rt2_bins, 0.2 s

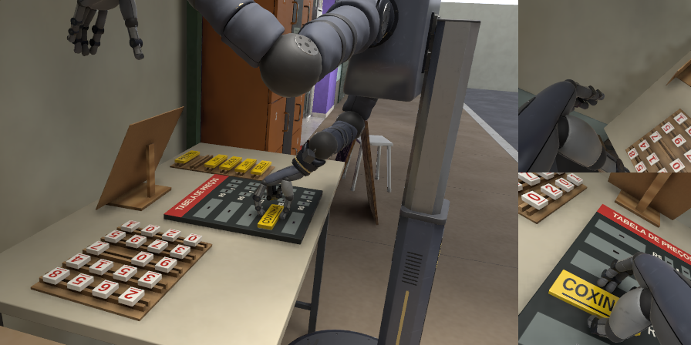R 244 209 885, -2 22 -98, 98 18 2, 42, tips 15 18 124, 24 75 126, 7 75 125, -10 40 58, -22 40 54. L 436 555 1291, 0 0 -100, -100 0 0, 96, tips 15 12 123, 21 -106 124, 4 -106 125, -13 -107 122, -28 -104 102. Base. Camera -164 1169 1344, 40 -86 -32, -89 -44 6

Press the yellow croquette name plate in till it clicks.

0 128 128 129 128 128 128 145 128 128 128 128 128 128 128 128 128 128 128 129 129 127 130 128 128 128 128 128 128 0 128 128 128 128 128 128 128 128 128 128 128 128 128 128 128 128 128 128
